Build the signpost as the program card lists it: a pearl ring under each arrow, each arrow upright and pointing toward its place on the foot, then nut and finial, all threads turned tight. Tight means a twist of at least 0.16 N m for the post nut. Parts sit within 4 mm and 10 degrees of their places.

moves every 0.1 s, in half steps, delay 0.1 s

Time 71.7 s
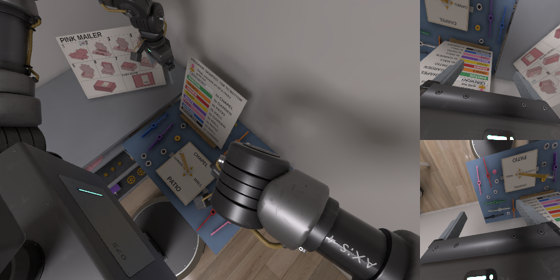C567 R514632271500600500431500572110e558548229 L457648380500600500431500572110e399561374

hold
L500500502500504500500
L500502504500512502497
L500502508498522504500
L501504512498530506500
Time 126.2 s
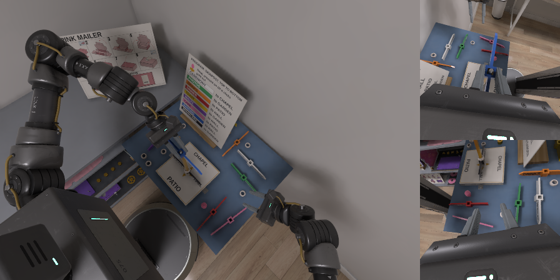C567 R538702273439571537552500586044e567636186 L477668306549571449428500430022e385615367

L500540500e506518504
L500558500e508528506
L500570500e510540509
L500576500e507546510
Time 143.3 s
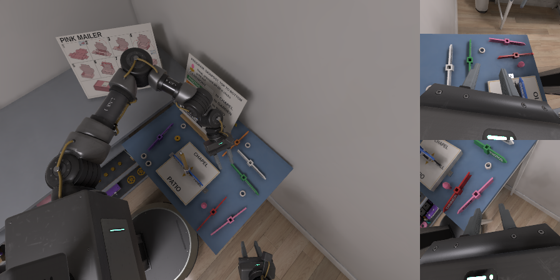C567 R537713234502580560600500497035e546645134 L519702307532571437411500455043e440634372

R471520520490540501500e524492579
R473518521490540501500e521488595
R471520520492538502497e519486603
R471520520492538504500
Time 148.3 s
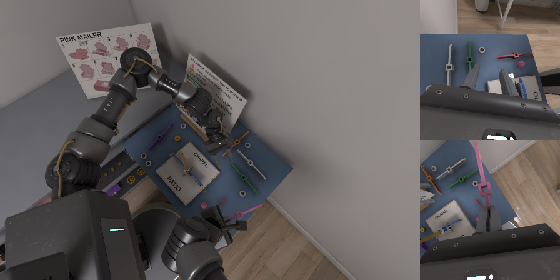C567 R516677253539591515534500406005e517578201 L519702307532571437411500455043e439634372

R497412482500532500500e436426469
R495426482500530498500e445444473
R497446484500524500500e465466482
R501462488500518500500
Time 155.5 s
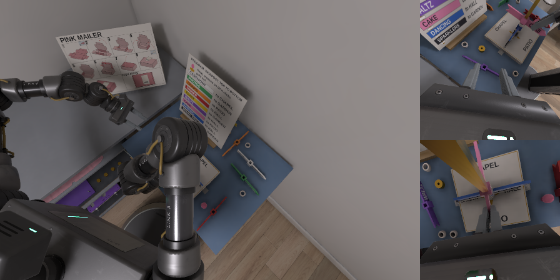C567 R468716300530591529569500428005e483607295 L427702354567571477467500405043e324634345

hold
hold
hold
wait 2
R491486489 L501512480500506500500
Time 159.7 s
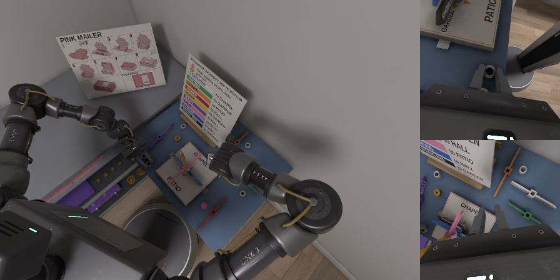C567 R513704318504591542599500489022e555611259 L428737317549571449428500431025e341653350

hold
L500496498
L500482498
L500464500
L502452500500498500500
L508446498500496500500
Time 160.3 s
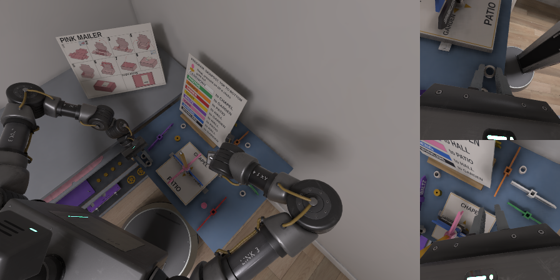C567 R513704318504591542599500489022e555611259 L428733317549571449428500431025e339650350

L522438495498494500500e498464502
L534428492498490500500e508458504
L545418488500486500500
L551408487500484500500
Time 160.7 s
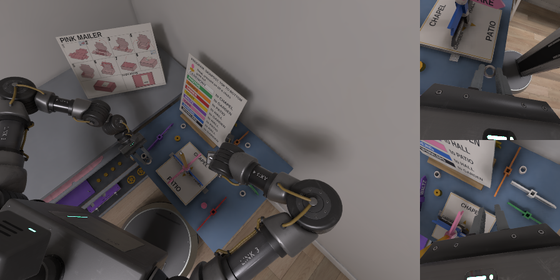C567 R513704318504591542599500489022e555611259 L433719316552571452432500427025e340642351

L553404487500484500500
L555402487500484500500
L553404487500484500500
L553404487500484498500e532438500
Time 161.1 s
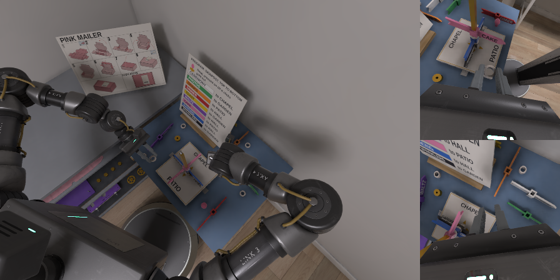C567 R513704318504591542599500489022e555611259 L444700314557571459441500419025e346631352

L553402489500482498500e534432496
L555402487500482500500e540430494
L555402487500482500500e543430490
L553406489500484500500e543430486
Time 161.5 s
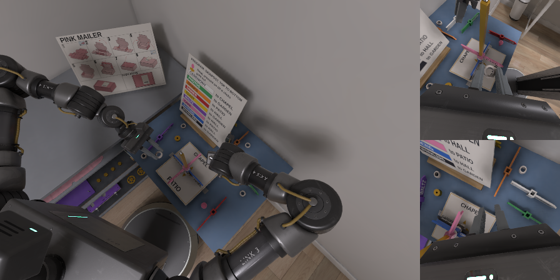C567 R513704318504591542599500489022e555611259 L455679311562571466452500412025e354617350

L549410489500484500500e537432484
L545416490500486500500e535438482
L534438492500488498500e527454483
L524456493500492498500
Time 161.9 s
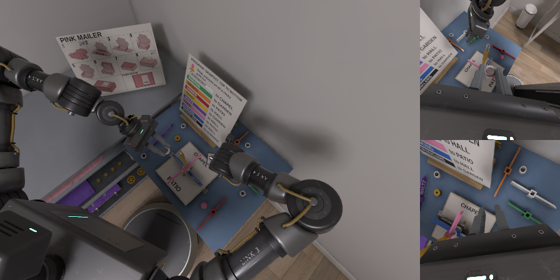C567 R514704318504591542599500489022e555611259 L465662309565571473461500408025e361605347

L512476499
L504492500
hold
hold
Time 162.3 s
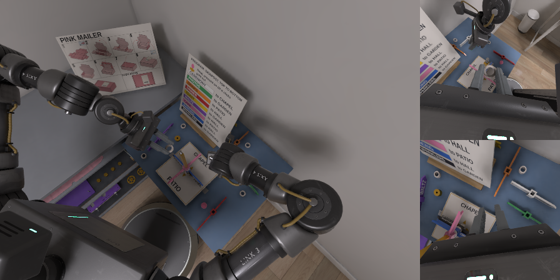C567 R513704318504591542599500489022e555611259 L468657309566571475464500407025e362602346

hold
L518500497
L536502494
L546504492
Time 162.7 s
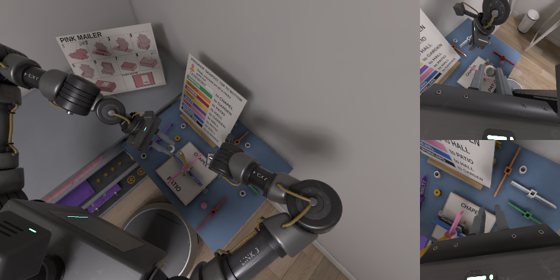C567 R513704318504591542599500489022e555611259 L471658308566571475464500407025e366602346

L542508492500498500500
L524516495
L506522498
L498526502
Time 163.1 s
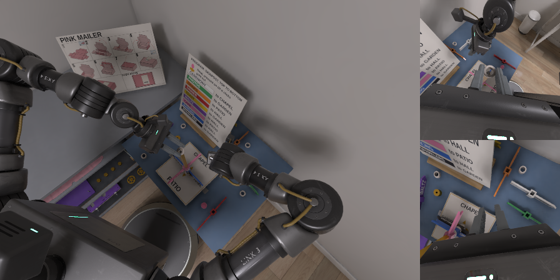C567 R514704318504591542599501489022e555611259 L477661307566571475464500407025e373604346

L498526502
L500522500
L500516498
L500514498
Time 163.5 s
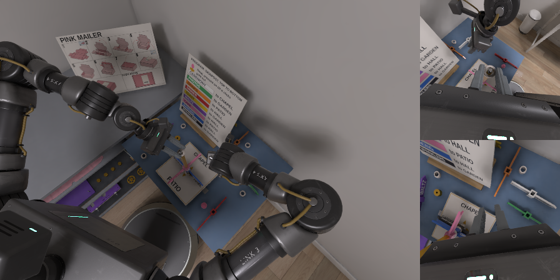C567 R514704318504591542599501489022e555611259 L477665307566571475465500406025e373607347

L500514500
L500514500
L500514500
L500524498
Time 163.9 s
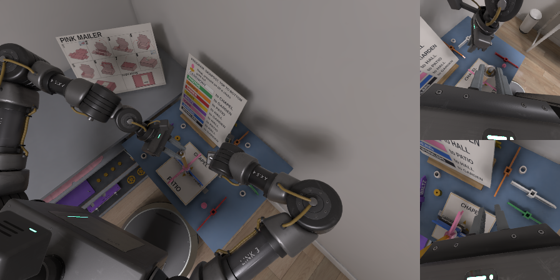C567 R513704318504591542599500489022e555611259 L477668307566571475464500407025e374610348

L500536500e506518504
L498556500
L498570500
L500576500
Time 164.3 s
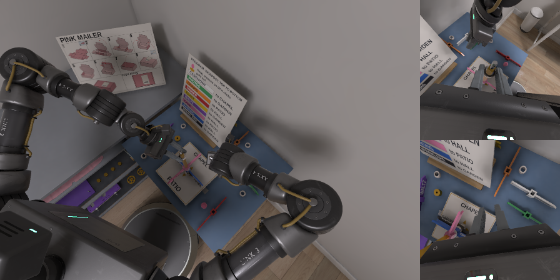C567 R513704318504591542599500489022e555611259 L477679307566571475464500407025e375616350

L500578500
L500580500
L498580500
L498576500e506554504
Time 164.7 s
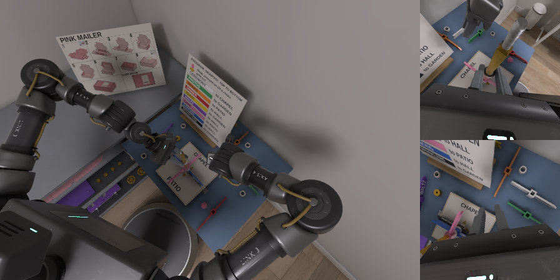C567 R514704318504591542599500489022e555611259 L477695307566571475464500407025e377629352

L498574500
L500562500
L500546500
L500532500
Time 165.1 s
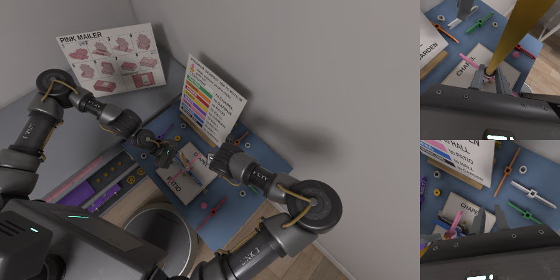C567 R514704318504591542599501489022e555611258 L477708307566571475464500407025e378639352

L500522500
hold
L500502500500500500519
hold
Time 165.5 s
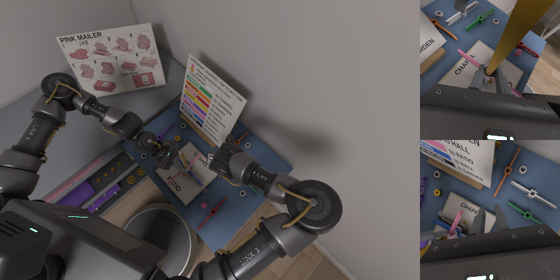C567 R513704318504591542599500489022e555611258 L477711307566571475465500407029e378642352

hold
hold
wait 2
R500500500500492500500 L486486503
R498500500500484500500 L473474511
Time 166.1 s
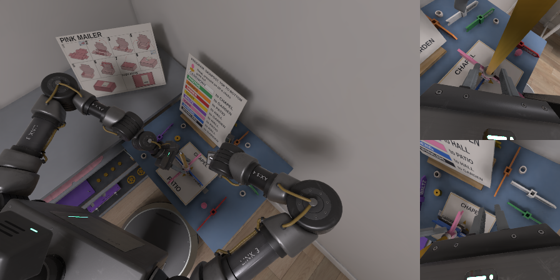C567 R513704318504591542599500490022e556611258 L476711307566571475464500407044e377641352

R496498500500476500500 L463466518500496500500
R494498500500472500500 L461472520500492500500
R496500500500466500500 L464488528500484500500
R496500500500462500500 L470506536500474500500
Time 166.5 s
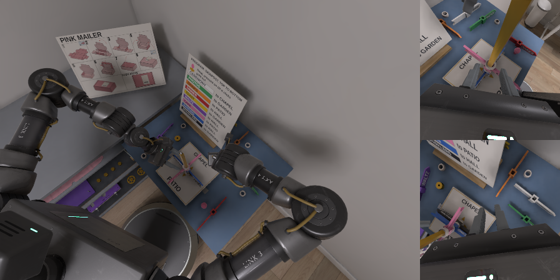C567 R513704318497591542600500507022e559614254 L469705311567571478468500405044e368637353

R498500500500462500500 L474518543500466500500
R496500500500464500500e513504481 L474522545500462500500e470510500
R496500498500466500500 L472524545500462500500
R496498498500468500500 L469522546500462500500
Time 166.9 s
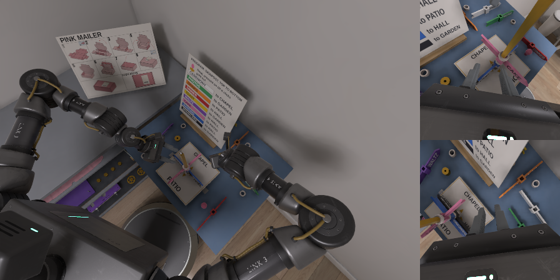C567 R512704318486591540594500533022e562615250 L463708320571571494492500400044e361639353

R498500498500476500500 L469524546500460500500
R498500500500484500500 L469524548500460500500
R498500500500492500500 L469524546500462500500
L469524546500460500500
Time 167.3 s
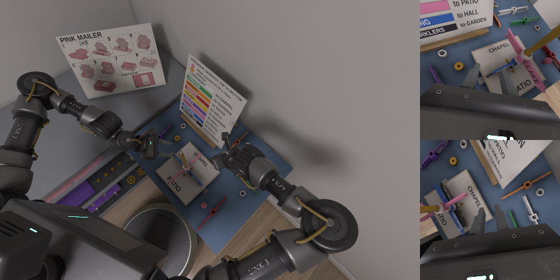C567 R512704318480591537588500548022e563616249 L457713329570571514519500402044e357643353

L469524546500460500500
L468524546500460500500
L468524546502460500500e512500501
L468524544502462502500
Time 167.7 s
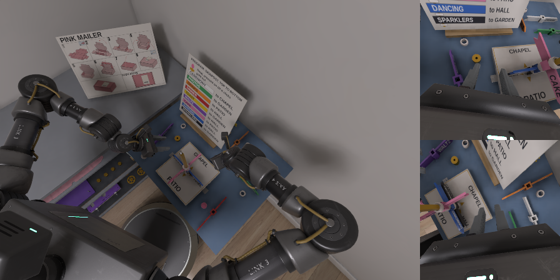C567 R512704318480591537588500548022e563616249 L450718339563570532546499411044e357645353

L468524544500462502500
L468524544500460502500
L468522542500462500500
L472520539500468500500
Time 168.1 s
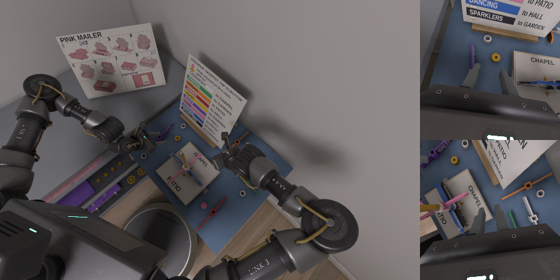C567 R512704318480591537588500548022e563616249 L444723348551571548568500427044e363644353

L476518529500474500500
L483510521502482500500
L491506512500490502500
L496502504500496502500
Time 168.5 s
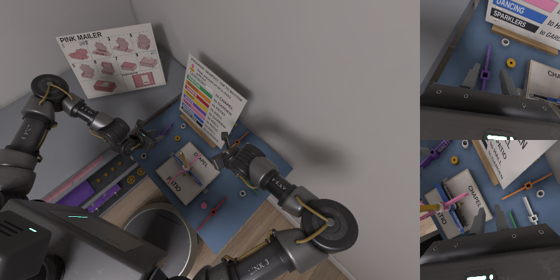C567 R512704318480591537588500548022e563616249 L439726353543571556579500439044e367645353

hold
hold
hold
L500514500
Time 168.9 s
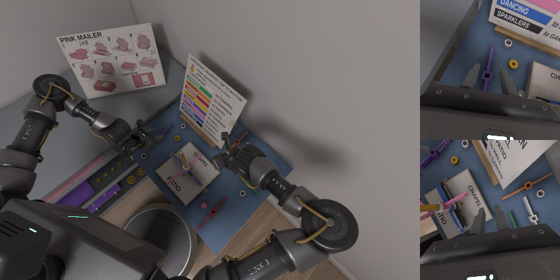C567 R512704318480591537588500548022e563616249 L439726353542571557580500440044e367645353

L500530500e492524500
L500540500e488534497
L500538502e486530497
L500536500
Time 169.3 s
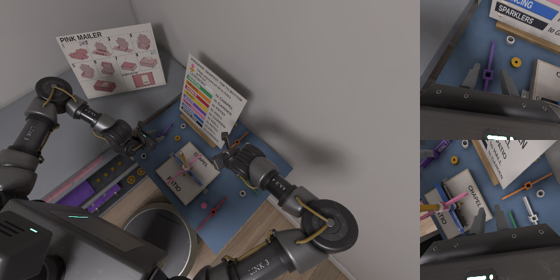C567 R512704318480591537588500548022e563616249 L439732354542571556580500440044e366650353

L500532500
L500520500
hold
hold
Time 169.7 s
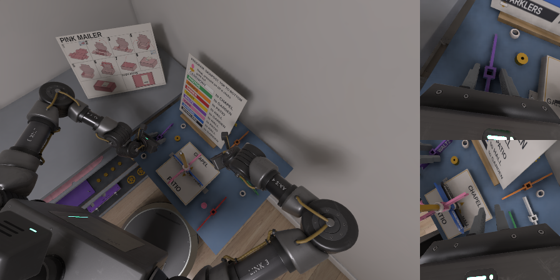C567 R512704318480591537588500548022e563616249 L439737354542571557580501440044e364654352

hold
L500498498500500500460
L500498498500500500460
L500500500500500500460
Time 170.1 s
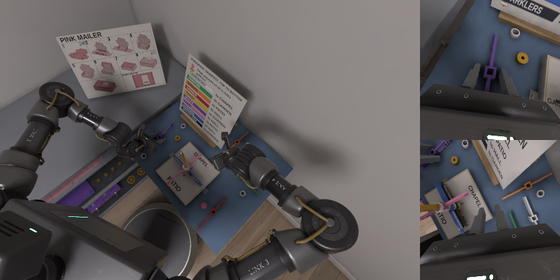C567 R512704318480591537588500548022e563616249 L439737354542571557580500440028e364654352

L500500500500500500472
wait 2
L500498500
L500482500
L500462500
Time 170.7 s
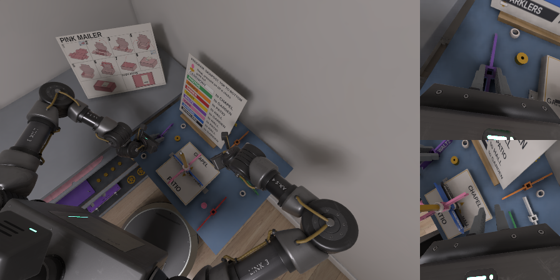C567 R512704318480591537588500548022e563616249 L439737354542571556580500440022e364653352

L502448498500502500500
L504444494500506500500
L511432489500514500500e498444504
L515418483500524500500e482430505
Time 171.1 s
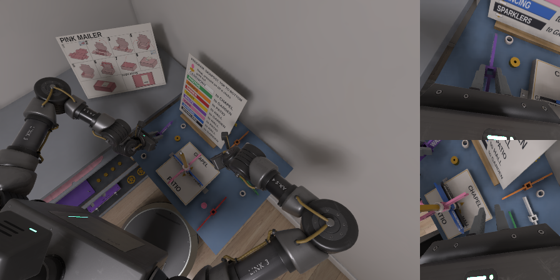C567 R512704318480591537588500548022e563616249 L440726353544571555578500437022e365644353

L519402475500532500500
L524394467500536500500
L526392465500540500500
L526398465500540500500
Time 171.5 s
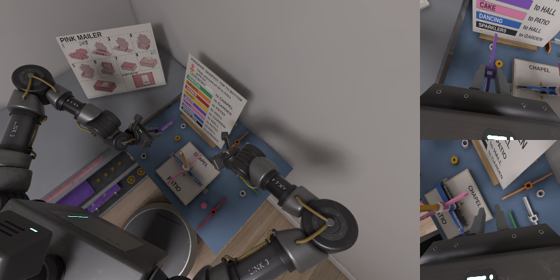C567 R512704318480591537588500548022e563616249 L444706347555571544562500421022e358629353

L524406465500540500500e454444490
L524412465498540500500e461448488
L524418465498540500500e465456488
L524422465500540498500e469462488
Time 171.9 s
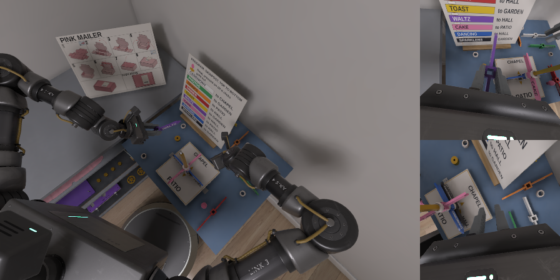C567 R512704318480591537588500548022e563616249 L449687340565571526537500407022e351618350

L524428465500540498500
L522434463500540500500
L522440463500542500500
L522444463500542500500
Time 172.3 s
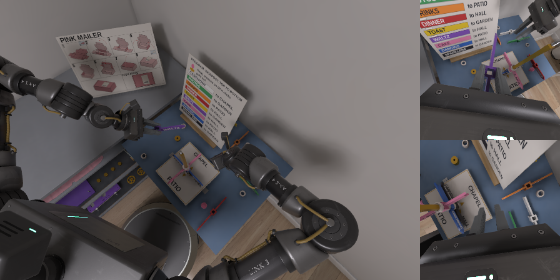C567 R512704318480591537588500548022e563616249 L454673333570571507509501400022e347612348

L520450465498540500500
L520454465498540500500
L520462465500540500500
L520466463500540500500
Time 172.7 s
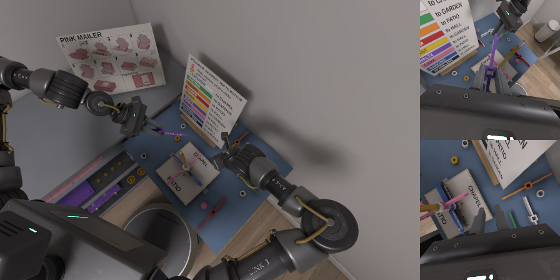C567 R512704318480591537588500548022e563616249 L458663326569571486480500402022e350609348

L518472463500540500500e526484497
L518478465498540500500
L516486465498540500500
L516492465500538500500
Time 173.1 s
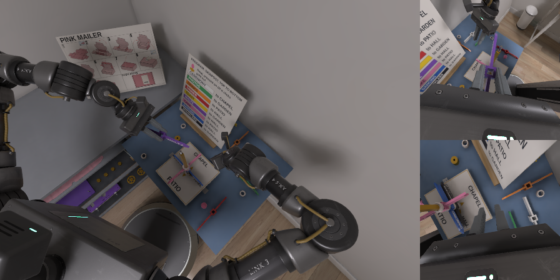C567 R512704318480591537588500548022e563616249 L462657318562571467453500412022e356607348

L516498469500536498500
L514502471500534500500
L511504477500528500500
L507502484500518500500
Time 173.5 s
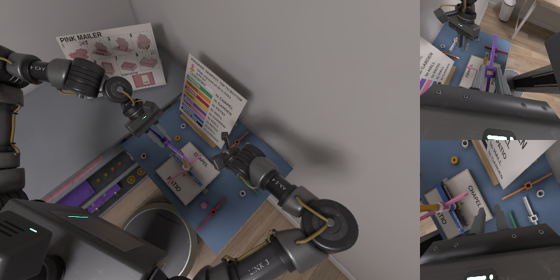C567 R512704318480591537588500548022e563616249 L465657312552571452432500427022e364606348

L502500492
L500500498500504500500
hold
L500500500500500500500
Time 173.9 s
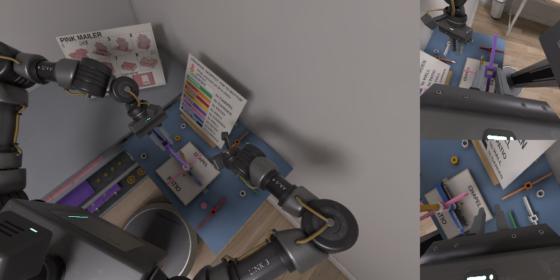C567 R512704318480591537588500548022e563616249 L466657310549571449428500431022e366606348

hold
L508500494
L527500489
L543500484
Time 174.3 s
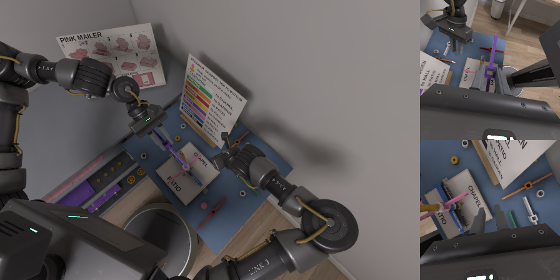C567 R512704318480591537588500548022e563616249 L467657310549571449428500431022e368606347

L551500481
L543504482
L529512489
L514520495
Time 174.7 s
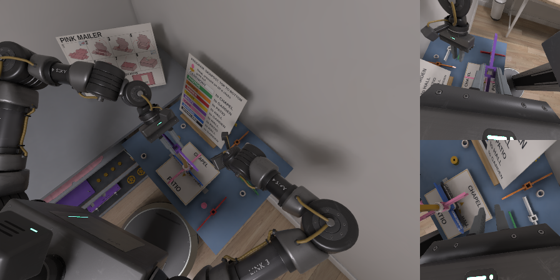C567 R512704317480591537588500548022e563616249 L476658306549571449428500431022e377607347

L504524498
L500526500
L498524500
L498520500
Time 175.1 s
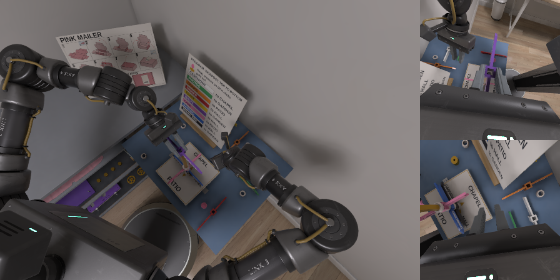C567 R512704318480591537588500548022e563616249 L477663306549571449428500431022e378610347

L500516500
L500514500e502500500
L500512500
L500516498
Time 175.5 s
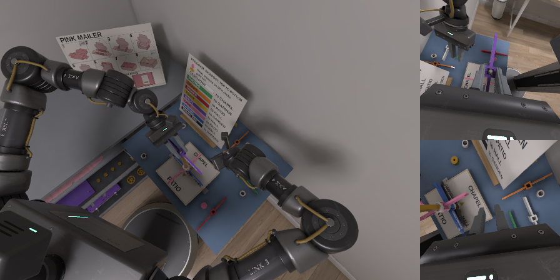C567 R512704318480591537588500548022e563616249 L477666306549571449428500431022e379611348

L500520498
L500532498
L500550498
L500568498
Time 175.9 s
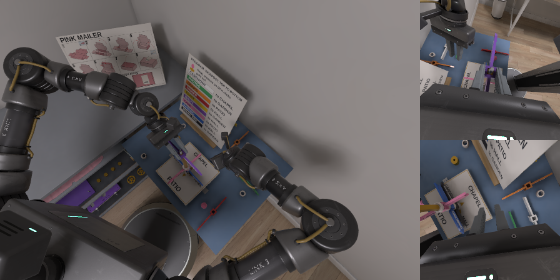C567 R512704318480591537588500548022e563616249 L477672306549571449428500431022e379615349

L500576498
L500578498
L500580498
L500580498
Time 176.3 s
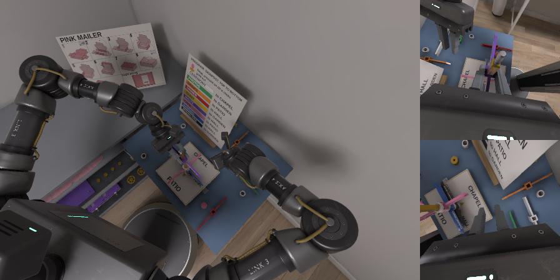C567 R512704318480591537588500548022e563616249 L477687306549571449428500431022e381625350

L500580498
L500570498
L500558498
L500540498
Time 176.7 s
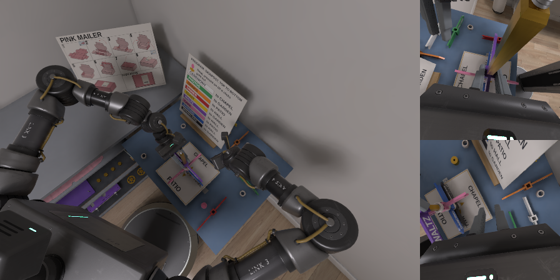C567 R512704318480591537588500548022e563616249 L477703306549571449428500431022e383635351

L500528498
L500516498
hold
L500502498500500500517
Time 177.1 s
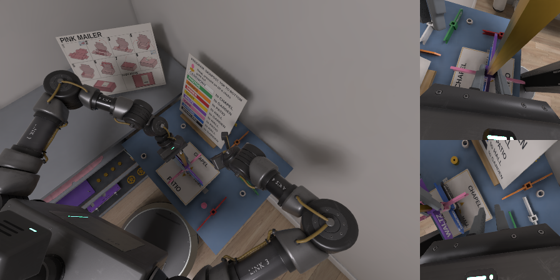C567 R512704318480591537588500548022e563616249 L477708306549571449428500431022e383638351

hold
hold
hold
hold
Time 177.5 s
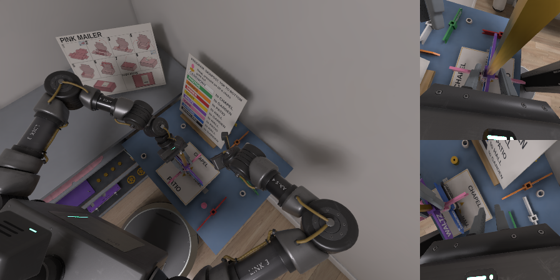C567 R512704318480591537588500548022e563616249 L477708306549571449428500431039e384638351

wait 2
R515508511504504502503 L491486510
R533520522508512504508 L483474521
R552532535512520505500 L477468527e470468506
R566538546516526505506 L470472528
